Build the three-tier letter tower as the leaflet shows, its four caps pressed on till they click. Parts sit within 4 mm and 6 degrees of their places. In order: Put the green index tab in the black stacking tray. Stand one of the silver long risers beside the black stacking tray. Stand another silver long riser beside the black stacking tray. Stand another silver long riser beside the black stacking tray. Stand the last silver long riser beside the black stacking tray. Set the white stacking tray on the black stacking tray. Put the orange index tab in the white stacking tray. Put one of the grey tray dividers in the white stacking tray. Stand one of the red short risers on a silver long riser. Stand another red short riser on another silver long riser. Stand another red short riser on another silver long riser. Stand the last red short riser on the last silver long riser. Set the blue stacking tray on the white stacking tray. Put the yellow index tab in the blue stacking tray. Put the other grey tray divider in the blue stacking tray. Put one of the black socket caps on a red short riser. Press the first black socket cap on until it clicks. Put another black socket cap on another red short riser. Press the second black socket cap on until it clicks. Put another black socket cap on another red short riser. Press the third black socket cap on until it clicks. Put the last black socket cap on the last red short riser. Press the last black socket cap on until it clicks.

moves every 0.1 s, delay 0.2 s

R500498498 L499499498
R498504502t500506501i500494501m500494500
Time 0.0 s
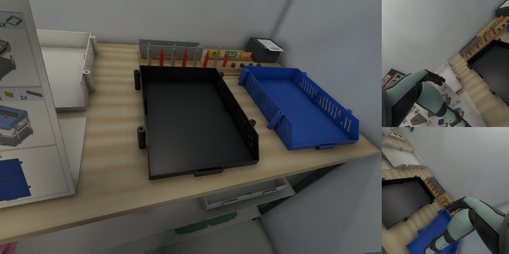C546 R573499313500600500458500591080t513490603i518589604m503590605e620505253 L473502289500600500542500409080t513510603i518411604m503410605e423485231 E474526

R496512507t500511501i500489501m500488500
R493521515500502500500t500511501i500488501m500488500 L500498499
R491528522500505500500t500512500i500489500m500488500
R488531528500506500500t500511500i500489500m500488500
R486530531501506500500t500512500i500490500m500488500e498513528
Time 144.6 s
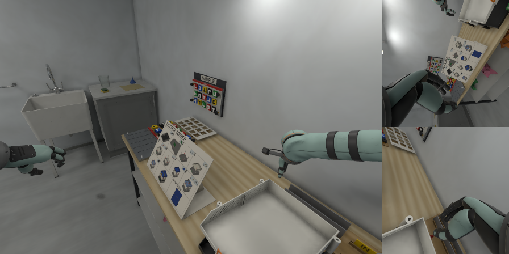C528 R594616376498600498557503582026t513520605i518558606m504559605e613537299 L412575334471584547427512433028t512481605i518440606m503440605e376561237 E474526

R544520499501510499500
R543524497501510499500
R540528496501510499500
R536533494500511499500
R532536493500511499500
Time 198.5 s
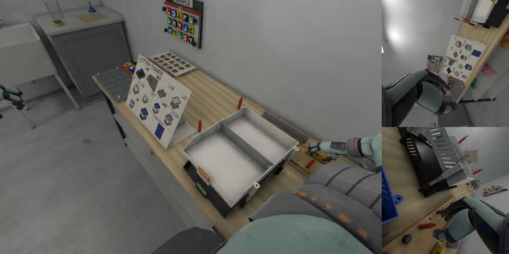C547 R627641342513598518418500557030t513518605i518561605m503561606e608601260 L398568324465584542437512423028t512481605i518440606m503440605e375554222 E466546

hold
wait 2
R499508500501500500500e493508504
R499519501
R499522500
R500520500
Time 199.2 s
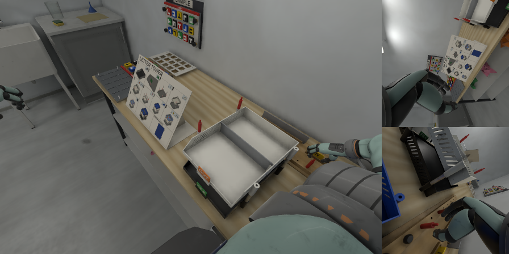C547 R627645343513597519418500557030t513518605i518561605m503561606e606604261 L398568324465584542437512423028t512481605i518440606m503440605e375554222 E466546

R500515499
R500508499
R500502499
hold
hold
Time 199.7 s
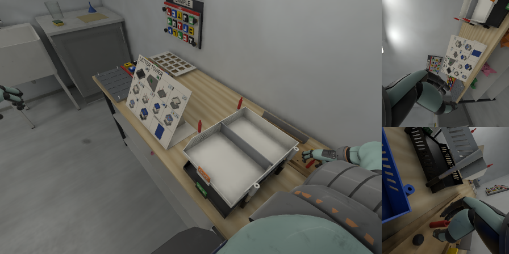C547 R627653343513597519418500557030t513518605i518561605m503561606e604606263 L398568324465584542437512423028t512481605i518440606m503440605e375554222 E466546

Rt500507500i500495500m500494500
Rt501512500i500490500m500490501
Ri500490500m500489500
Ri500492500m500490499
hold
hold
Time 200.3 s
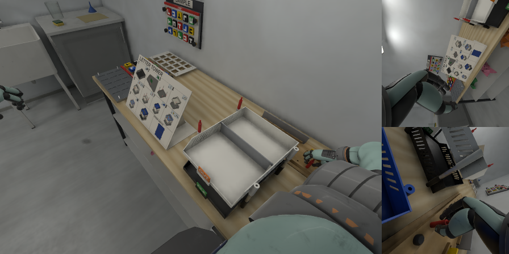C547 R627653343513597519418500557009t514528605i518551606m503549606e604606263 L398568324465584542437512423028t512481605i518440606m503440605e375554222 E466546

Rt499503499i500497498m500497499
Rt499504499i500496498m500496499
Rt499506498m501495498
Rt499507498i500496498m501495498
Rt499509498i500497499
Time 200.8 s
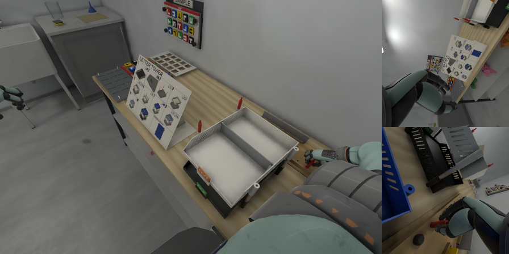C547 R627653343513597519418500557006t513528605i518549605m503546605e604606263 L398568324465584542437512423028t512481605i518440606m503440605e375554222 E466546

hold
R499497499
R499492499
R500485499
R500480499
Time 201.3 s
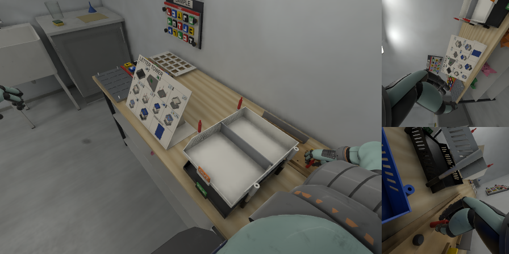C547 R626652343513597518418500557006t513529605i518549605m504546606e604606263 L398568324465584542437512423028t512481605i518440606m503440605e375554222 E466546

R499479499
R497477498500499500500
R494473498500497500500
R490464498500496500500e510488494
R486456497501495500500
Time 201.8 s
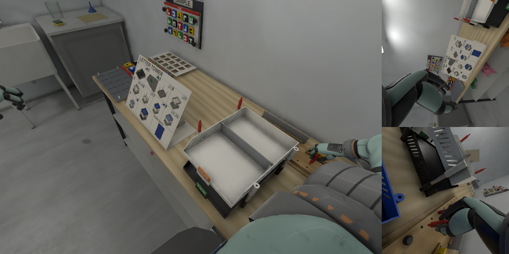C547 R625640343513597519417501556006t513529605i518549605m504546606e608601260 L398568324465584542437512423028t512481605i518440606m503440605e375554222 E466546

R482453495500494501500
R478453495500494501500
R473456495500493501500
R468460494500493501500
R463468493500494501500e506487496
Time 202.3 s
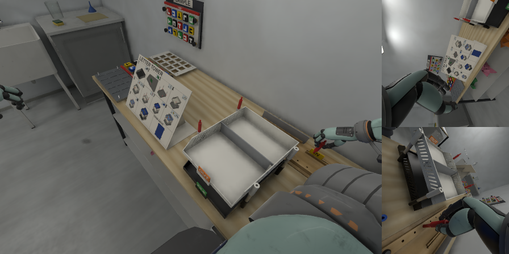C547 R615616341512597520412501547005t513529605i518549605m504546606e616589256 L398568324465584542437512423028t512481605i518440606m503440605e375554222 E466546

R459477492500494501500
R464488493500495501500
R474497495500497501500
R486499497500498502500
hold
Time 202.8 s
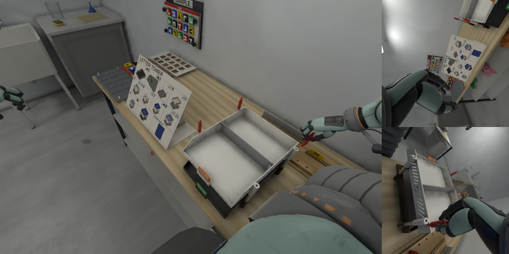C547 R596607338510597521408501539005t513529605i518549605m504546606e618585254 L398568324465584542437512423028t512481605i518440606m503440605e376554222 E466546

hold
hold
hold
R501501499
R502503499
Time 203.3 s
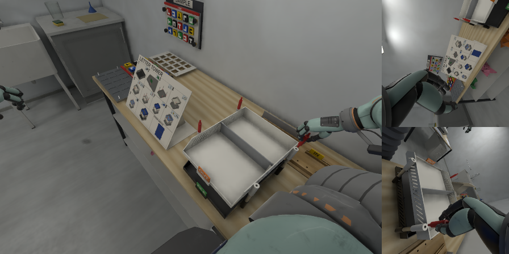C547 R595607338508597521407500538005t513529605i518549605m504546606e618586254 L398568324465584542437512423028t512481605i518440606m503440605e375554222 E466546

R502504499
R502503499
R501501499
hold
hold
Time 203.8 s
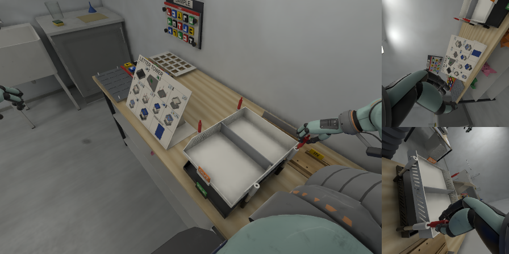C547 R596609338508597521407499538005t513529605i518549605m504546606e617587253 L398568324465584542437512423028t512481605i518440606m503440605e375554222 E466546

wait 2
R499499500
R499500500
R499501501
R499501501
R499501500500500499500
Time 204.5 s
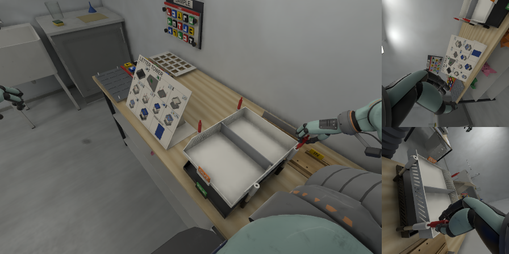C547 R596610338508597521407499538005t513529605i518549605m504546606e617588254 L398568324465584542437512423028t512481605i518440606m503440605e375554222 E466546

R500501499
R500501498
hold
R500499499
R500499499
